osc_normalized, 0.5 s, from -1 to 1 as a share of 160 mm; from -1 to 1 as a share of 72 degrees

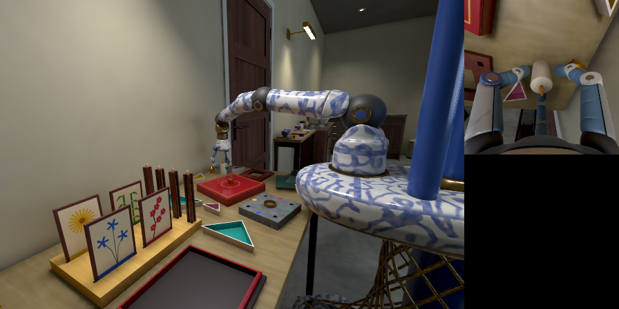R 679 -201 48, 3 -1 -100, 93 -37 3, 48, tips 0 -31 146, 28 16 146, -28 16 146. Base. Camera 87 719 364, 49 -84 -23, -87 -49 -3

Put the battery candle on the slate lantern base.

[0.000, 0.000, 0.000, 0.000, 0.000, 0.000, 0.57, 0.000, 0.049, 0.000, -0.035, -0.022, 0.000, 0.036, -0.019, 0.000, 0.000, 0.000, 0.000]
